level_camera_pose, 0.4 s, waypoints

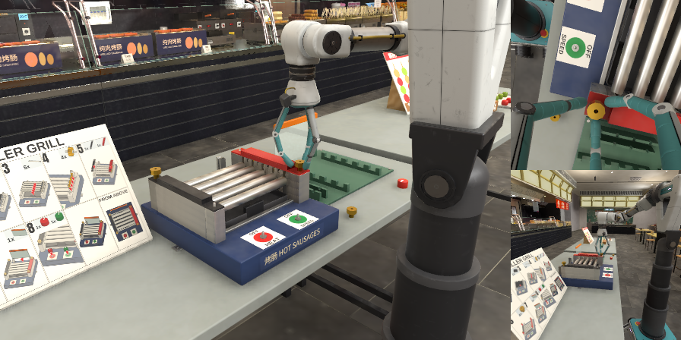R 102 387 1020, 0 100 0, -48 0 88, 30, tips 0 -22 199, 19 11 199, -19 11 199. Base. Camera 1326, -1 37 93, 100 2 0
R526597505500600500452500588030t500500500i500500500m500500500 B500500500

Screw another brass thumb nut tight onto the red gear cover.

R526597505500600500400500499032t500499500m499501500
